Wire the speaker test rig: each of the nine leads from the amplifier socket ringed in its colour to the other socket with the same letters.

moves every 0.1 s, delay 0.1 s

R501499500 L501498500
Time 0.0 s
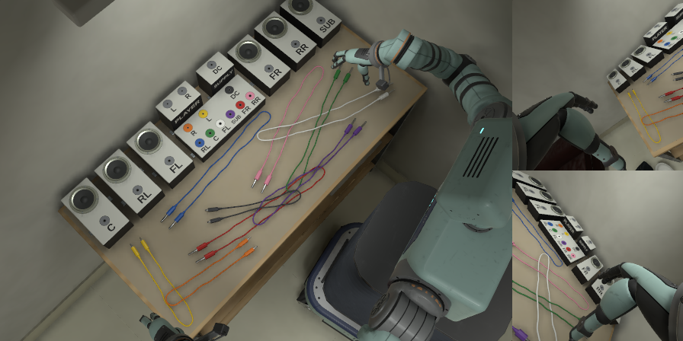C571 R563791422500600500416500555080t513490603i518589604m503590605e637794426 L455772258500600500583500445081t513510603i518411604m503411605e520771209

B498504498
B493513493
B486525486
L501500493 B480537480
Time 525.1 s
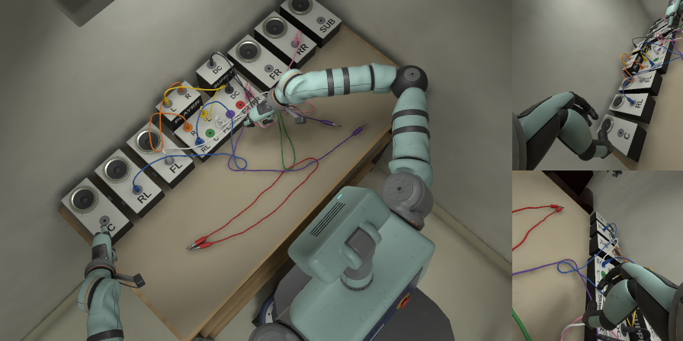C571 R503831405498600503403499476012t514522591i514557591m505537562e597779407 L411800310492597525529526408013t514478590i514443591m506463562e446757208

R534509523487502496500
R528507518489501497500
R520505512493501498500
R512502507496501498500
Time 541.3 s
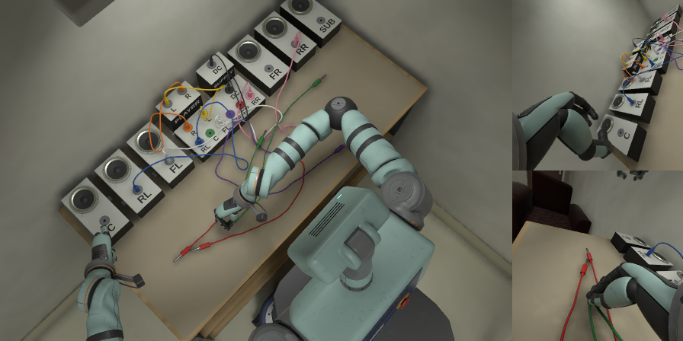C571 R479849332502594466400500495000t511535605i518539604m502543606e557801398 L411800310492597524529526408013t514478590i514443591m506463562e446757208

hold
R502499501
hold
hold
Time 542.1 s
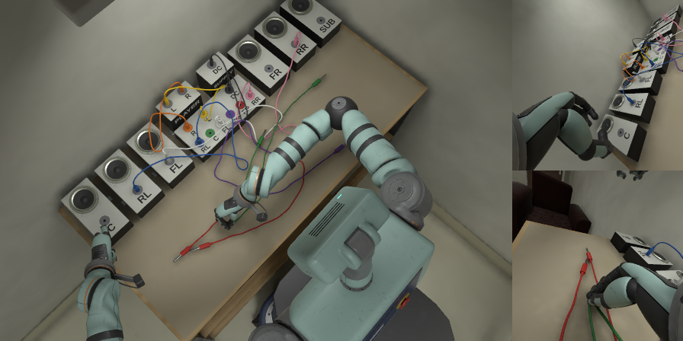C571 R479849333502594466400500495000t511535605i518539604m502543606e558801398 L411800310492597524529526408013t514478590i514443591m506463562e446757208

R503483499
R504477498
R504473497
R503472496
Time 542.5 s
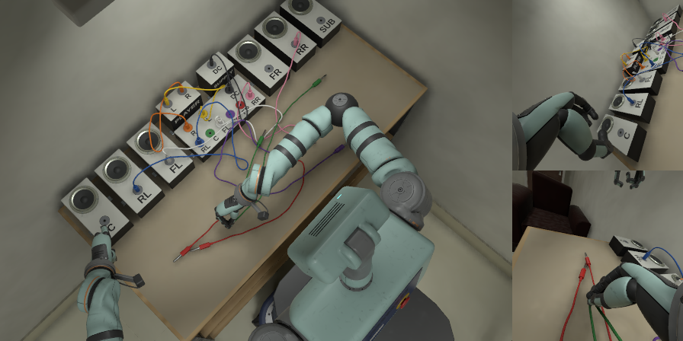C571 R480842332502594466400500495000t511535605i518539604m502543606e557797399 L411800310492597524529526408013t514478590i514443591m506463562e446757208

R503475494
R502480490
R500489484
R500498479
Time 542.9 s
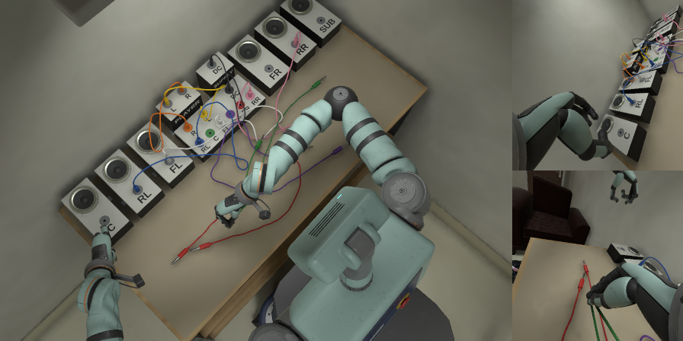C571 R481832329502594466400500495000t511535605i518539604m502543606e555790400 L411800310492597524529526408013t514478590i514443591m506463562e446757208

R500505478
R500512480
R502518483
R503521487500501501500
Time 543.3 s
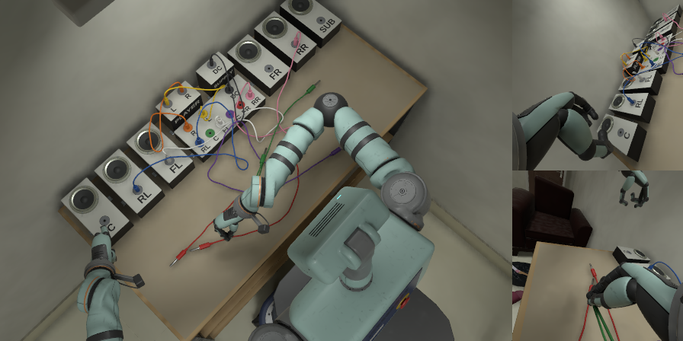C571 R480834320502594466400501495000t511536605i518539604m502542606e549793395 L411800309492597524529526408013t514478590i514443591m506463562e446757208

R503522489e497517492
R503521491e498515493
R503515493e499513495
R502509495e499510496
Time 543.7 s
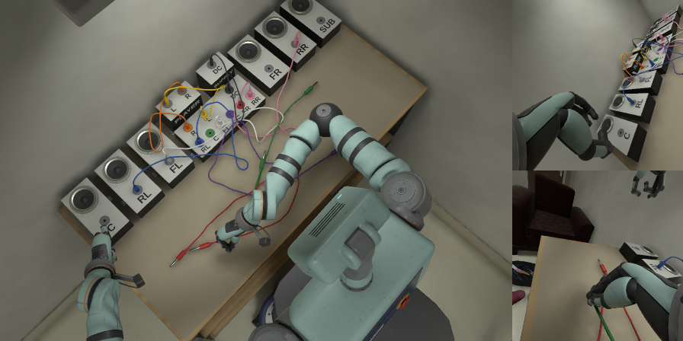C571 R481844315501594466400500496000t511536605i518539604m502542606e547801392 L411800310492597524529526408013t514478590i514443591m506463562e446757208

R501504498
hold
hold
hold
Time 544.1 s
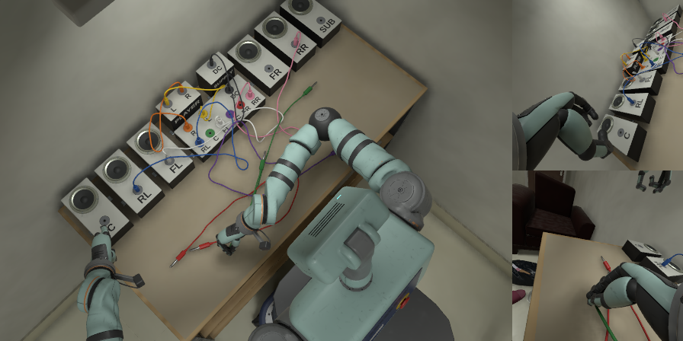C571 R481847314501594466400500496000t511536605i518539604m502542606e547804391 L411800310492597524529526408013t514478590i514443591m506463562e446757208

R502501501
R503504503
R504506505
R504508506
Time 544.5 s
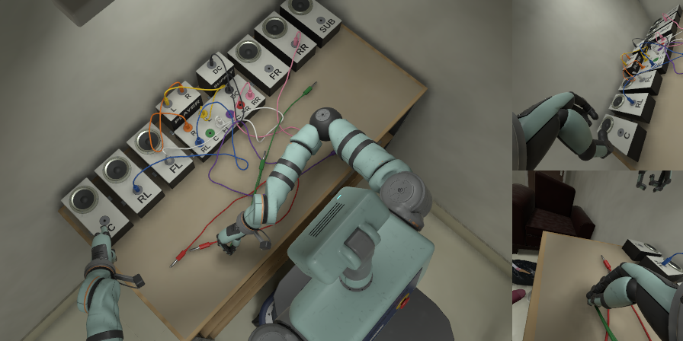C571 R481849315501594466400500496000t511536605i518539604m502543606e548804391 L411800310492597524529526408013t514478590i514443591m506463562e446757208

R503507505
R503505503
R502502502
hold
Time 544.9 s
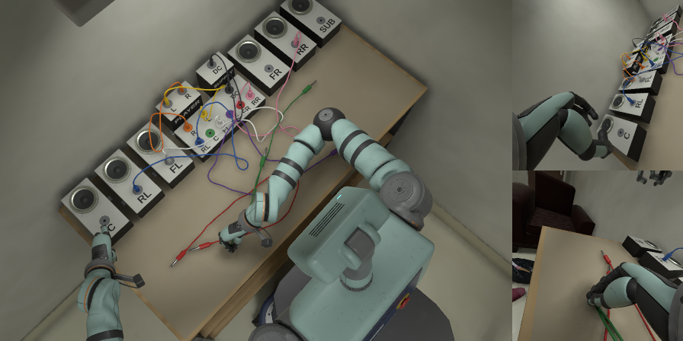C571 R482852317501594466400500496000t511536605i518539604m502543606e550806392 L411800310492597524529526408013t514478590i514443591m506463562e446757208

hold
hold
Rt502511496i499498499m501498498
Rt502498500i500503501m501504500
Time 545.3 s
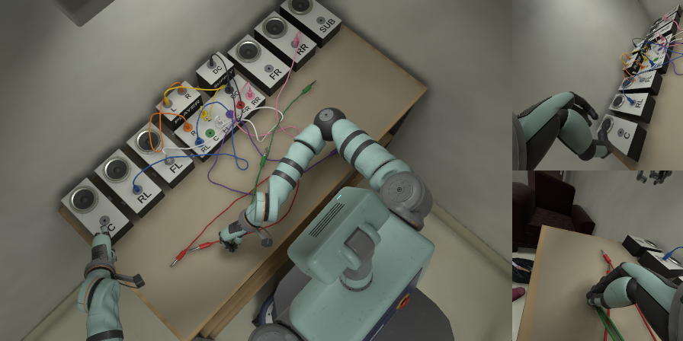C571 R482852317501594466400500496000t511536605i518539604m502543606e551807392 L411800310492597524529526408013t514478590i514443591m506463562e446757208

Rt501496500i500503501
Rt500493501i499503501m501504500
Rt499491501i499503501m501504500
Rt499490501i499503501
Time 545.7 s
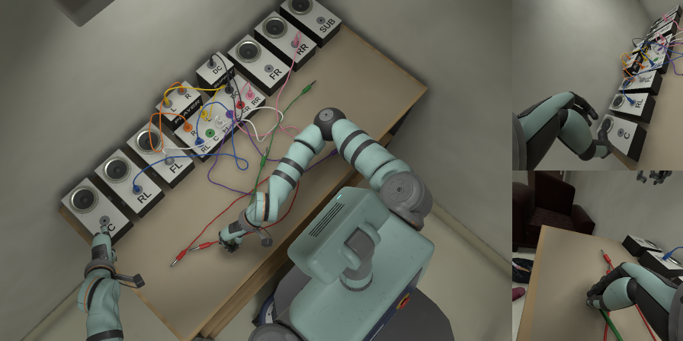C571 R482852317501594466400500496000t512532605i518543606m503546606e551806392 L411800310492597524529526408013t514478590i514443591m506463562e446757208

Rt499490501i499503501m500504500
Rt498490501i500503501m500504500
Rt498490500i500503501m500504500
Rt498491500i500503501m500505501
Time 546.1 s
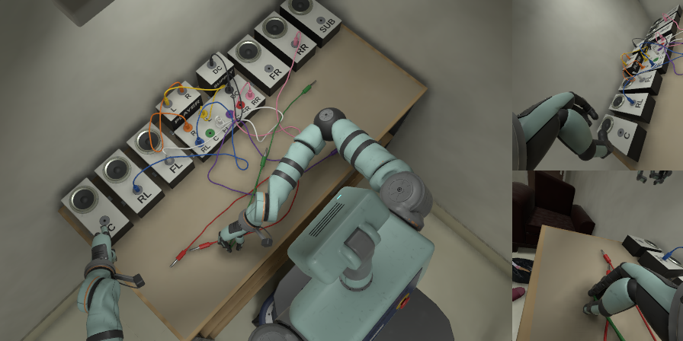C571 R482852317501594466400500496014t511521607i517547607m504550606e551806392 L411800310492597524529526408013t514478590i514443591m506463562e446757208

Rt499492500i500503501m500505501
Rt499492499i500503500m500505500
Rt499493499i500503500m500505500
R501498500t499494499i500503501m500505501
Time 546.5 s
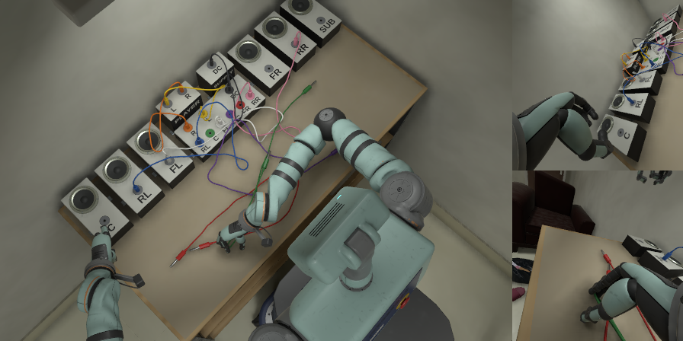C571 R482852317501594466400500496028t509512607i517551608m504554606e551806392 L411800310492597524529526408013t514478590i514443591m506463562e446757208

R502494500t499493498m500506501
R503488501t499493498m500506501
R504481503i500503501m500506501
R505476506i500503500m500506500
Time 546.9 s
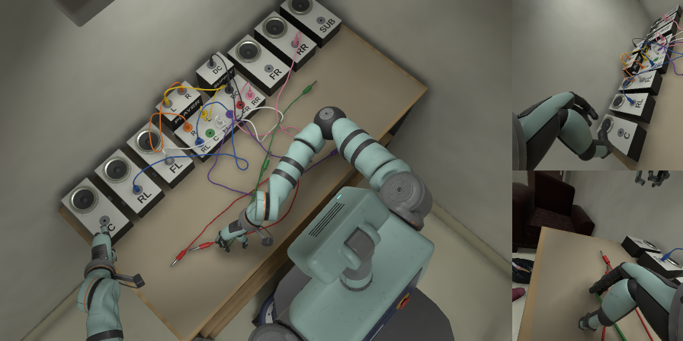C571 R482850317501594466400500496040t508504605i518553608m504560607e550805393 L411800310492597524529526408013t514478590i514443591m506463562e446757208

R507474510i500503500m500505500
R508474512i500503500m500505500
R508476513m500506500
R508478513i500503500m500506500
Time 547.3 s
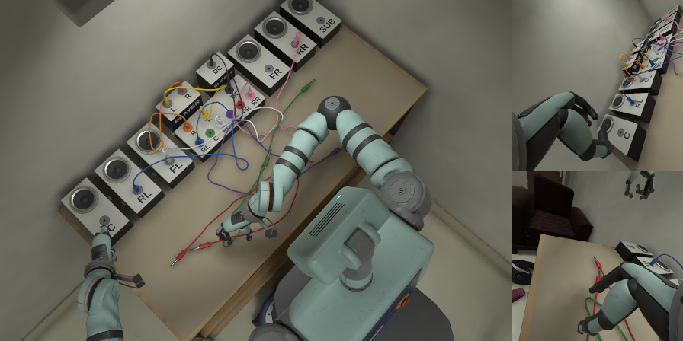C571 R485840321501594466400500496047t507501604i517553608m503567607e553797397 L411800310492597525529526408013t514478590i514443591m506463562e446757208

R507483510m500505499
R504489506m500505499
R502494503m500506499
Rm500506499
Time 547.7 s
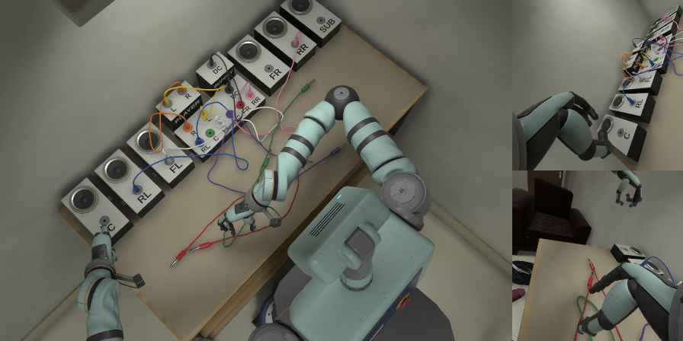C571 R487833326501594466400500496049t507501604i517552608m503573607e556790400 L411800310492597524529526408013t514478590i514443591m506463562e446757208

Rm500506499
Rm500506499
Rm500505499
hold
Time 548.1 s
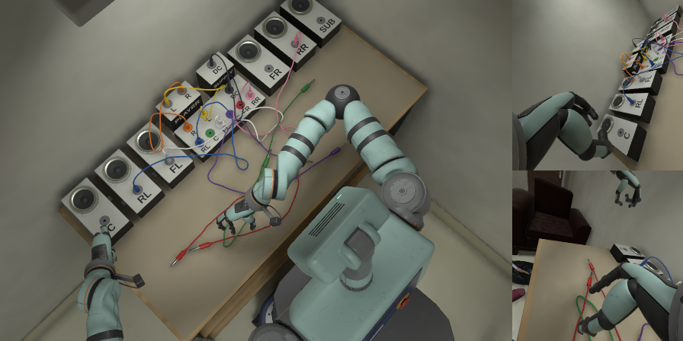C571 R487832326501594466400500496053t507501604i517552608m503581606e557790400 L411800310492597524529526408013t514478590i514443591m506463562e446757208

Rm500502500
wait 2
Rt501499501i500509501m500493500
Rt503495501i499517501m500473493
Rt504492500i497528498m501457474
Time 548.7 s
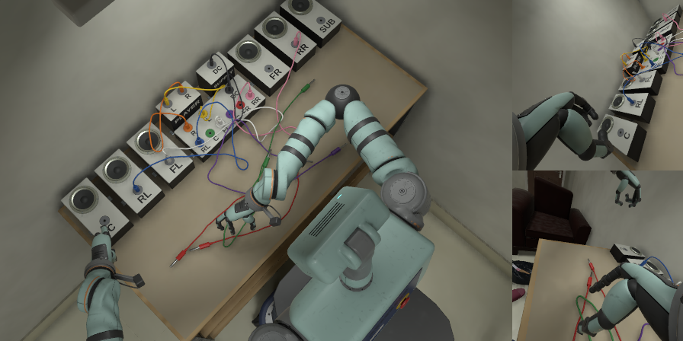C571 R487832326501594466400500496056t507500604i517556608m503581605e557790400 L411800310492597524529526408013t514478590i514443591m506463562e446757208

Rt505491499i496528496m502461461
Rm502478465
Rt502496499i498513496
Ri499506498
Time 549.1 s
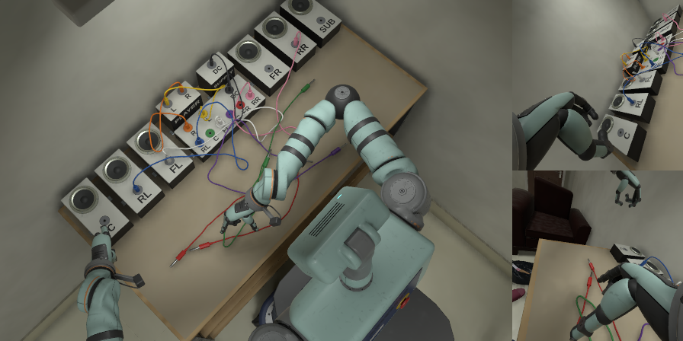C571 R487832326501594466400500496058t512491604i513585605m505537567e557790400 L411800310492597524529526408013t514478590i514443591m506463562e446757208

Rm500500497
R502498501t500503501i500496501m500500499
R503495507501499501500t500508501i500490496
R504491514502499501500t500511498i500489495
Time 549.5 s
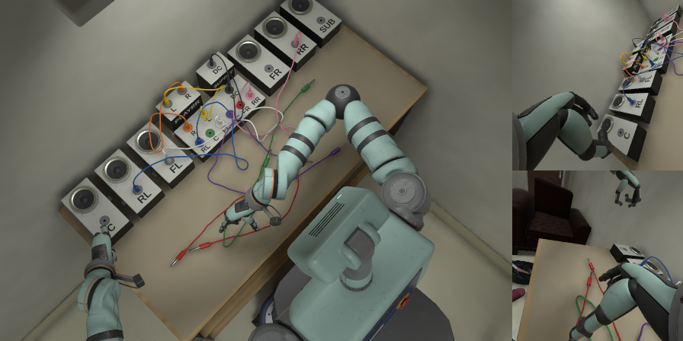C571 R487832327501594466400500496058t513491604i513585605m505537563e557790401 L411800310492597524529526408013t514478590i514443591m506463562e446757208

R506485524503499502500t500512492i500488487
R508480533504499503500t500511488i500490489
R510476539504499504500t500509488i500490492
R511475541505499504500t501511492i501490497
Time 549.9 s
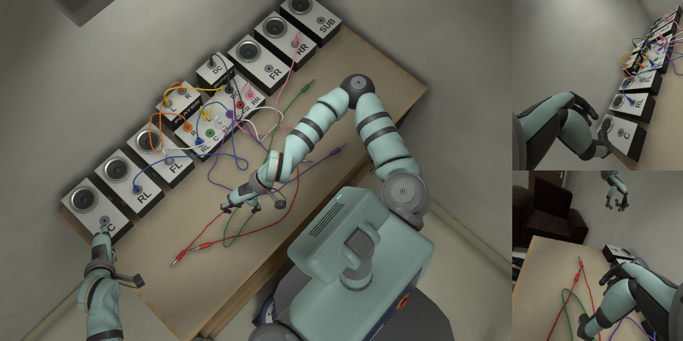C571 R489825339498596471400496494034t513506596i513569593m505537563e565784405 L411800310492597525529526408013t514478590i514443591m506463562e446757208

R510476542505499504500t501511496i501491499
R510478543505499504500t501510499i501495500
R510481544505499504500t500504500i500495500
R510483545505499504500i500497500
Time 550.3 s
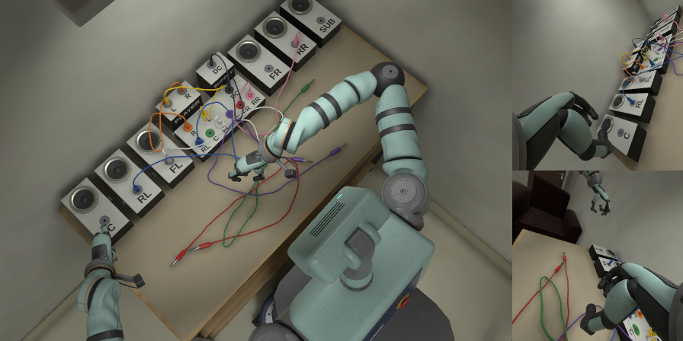C571 R493816358492597478401490492018t514518591i514560592m505537563e582775408 L411800310492597525529526408013t514478590i514443591m506463562e446757208

R511485546506499505500
R511486546506500505500t500502500i500499500
R511485546505500504500t501504500
R510485546505499504500t500502499i500497499m500500499
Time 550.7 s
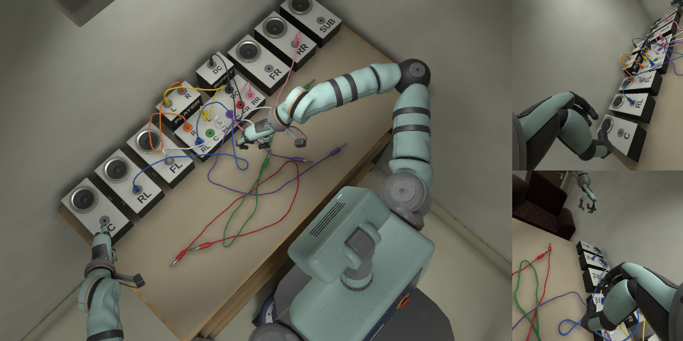C571 R497809379485598485402484490015t514519591i514557592m505537563e596771407 L411800310492597524529526408013t514478590i514443591m506463562e446757208

R510485546506499505500t500502500i500499500m499500500
R510486545506500505500t500502499i500498499m500500499
R510486543505500504500i500501500m500500501
R509487538504500504500
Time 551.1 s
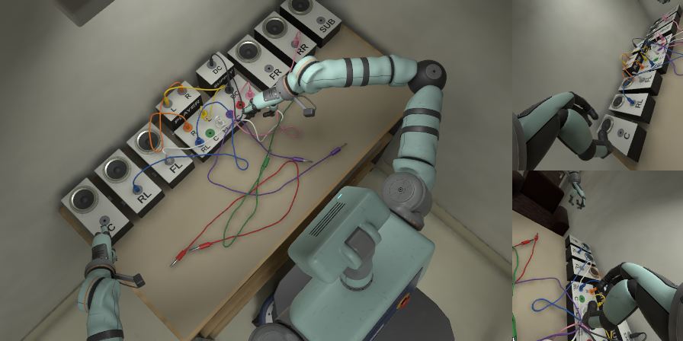C571 R501803400478597493403478488011t514522590i514555591m505537562e605770405 L411800310492597524529526408013t514478590i514443591m506463562e446757208

R507490527503500503500
R505494516503500502500t500499501
R502497507
R501498502
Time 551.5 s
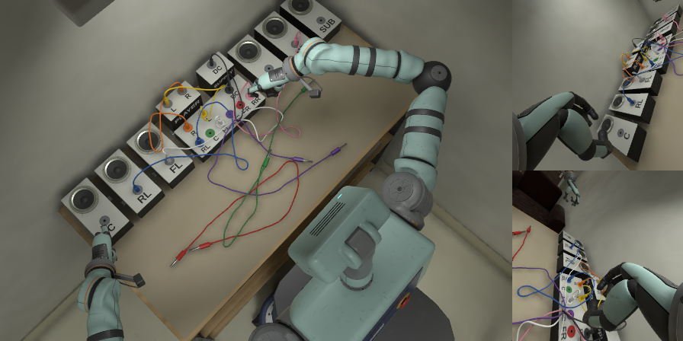C571 R503800411475597497404474487011t514522590i514556591m505537563e608770405 L411800310492597524529526408013t514478590i514443591m506463562e446757208

Rm500500499
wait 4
R501498498
R500498498
hold
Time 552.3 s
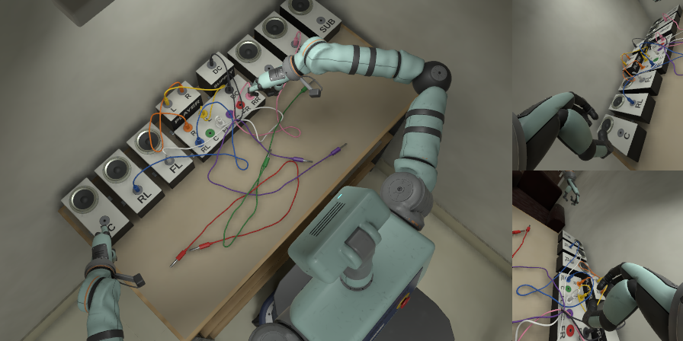C571 R503800411475597497404474487012t514522591i514556591m505537562e608770405 L411800310492597524529526408013t514478590i514443591m506463562e446757208

hold
hold
B496499500
B484495500
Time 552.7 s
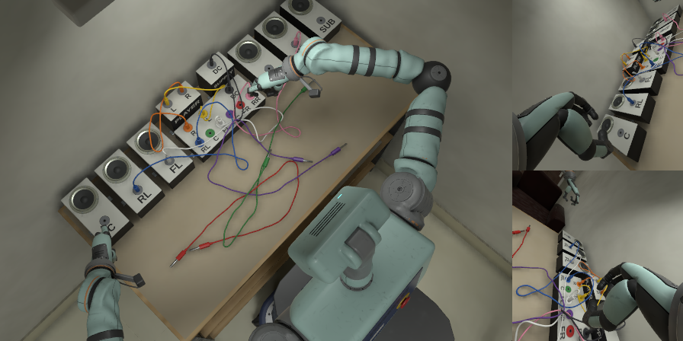C571 R503800411475597497404474487012t514522591i514556591m505537562e608770405 L411800310492597524529526408013t514478590i514443591m506463562e446757208

B470489500
B458485500
B451483499
B449482499
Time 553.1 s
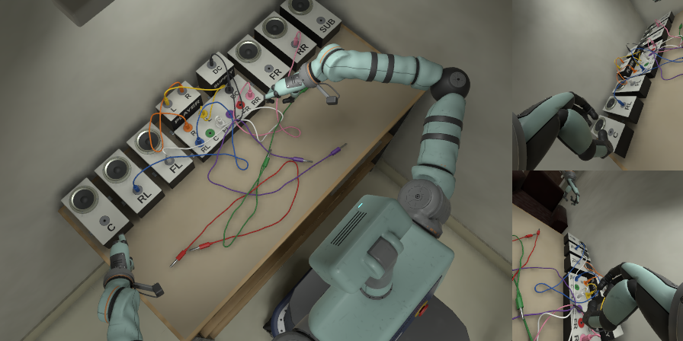C571 R517800404475597497404475487012t514522591i514556591m505537562e620769399 L425800303492597525529526408013t514478590i514443591m506463562e458757203

B453483500
B463487500
B476491500
B490496500
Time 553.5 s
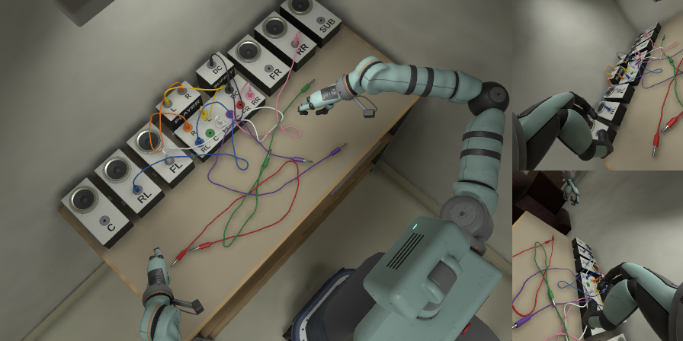C571 R537799396474597497404474487012t514522591i514556591m505537562e639770391 L445799295491597525529526408013t514478590i514443591m506463562e477757195

hold
hold
hold
hold
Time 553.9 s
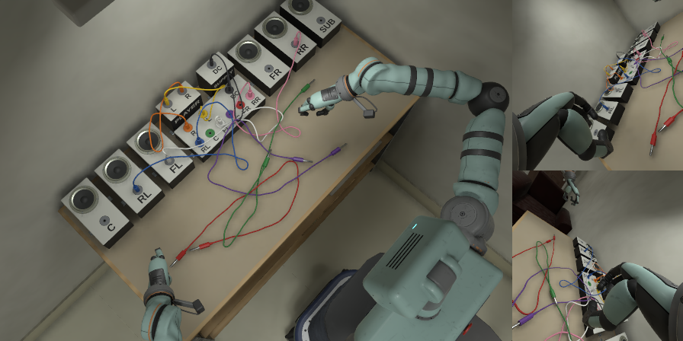C571 R536801397475597497404475487012t514522591i514556591m505537562e641770390 L444801296492597524529525408013t514478590i514443591m506463562e479757195

hold
hold
hold
hold
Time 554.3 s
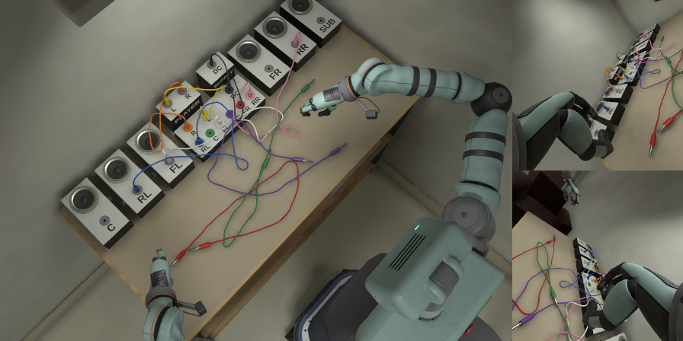C571 R537800396474597497404474487012t514522591i514556591m505537562e642770390 L445800295492597525529526408013t514478590i514443591m506463562e479757194

hold
L506500505500498499500t500503500i500497500
L512503513500496497500t499509500i499491500
L519508524500494494500t498513502i498486502
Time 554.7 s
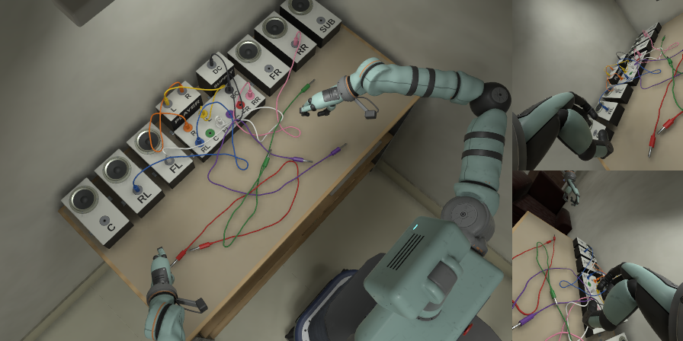C571 R537800396475597497404474487012t514522591i514556591m505537562e642770390 L446801297493597524531525408014t514479590i514442591m506463562e479757195

L525513534500491491500t499516508i499483508
L528514540501489490500t499516512i499484513
L530515541501489490500t500512511
L531516540502489490500i500495505
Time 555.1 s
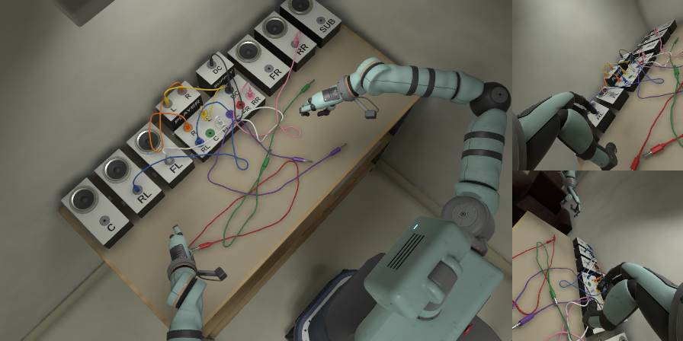C571 R537800396475597497404474487012t514522591i514556591m505537562e642770390 L457807313502597524547520414043t513497600i512421602m506463562e473759206

L531517539503488490500
L530520538503488490500e490513545
L529522538504488490500
L529523538504488490500
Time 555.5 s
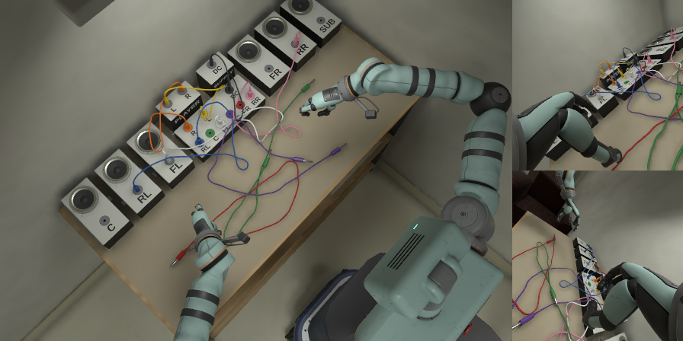C571 R537800396475597497404474487012t514522591i514556591m505537562e642770390 L470816331512595528563514424048t513502604i512419605m506463562e467764225

L529524537504489490500
L528524536505489491500
L528524536506488492500
L528524535506488492500e511529543
